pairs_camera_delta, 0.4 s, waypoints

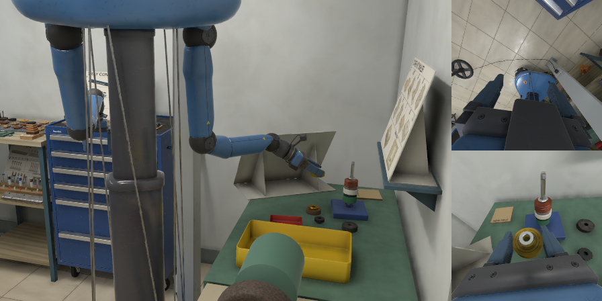R 371 79 1888, 86 50 13, -2 28 -96, 57. L -563 -14 2076, -2 96 28, 99 -2 13, 94. Base. Camera 1568, 2 -96 -28

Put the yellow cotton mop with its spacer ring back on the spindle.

R: position x=+66 y=-78 z=-59 rotation rx=-0.3 ry=+3.9 rz=+0.8 grip=-8 | base forward=+0 left=+0 turn_left=+0.0
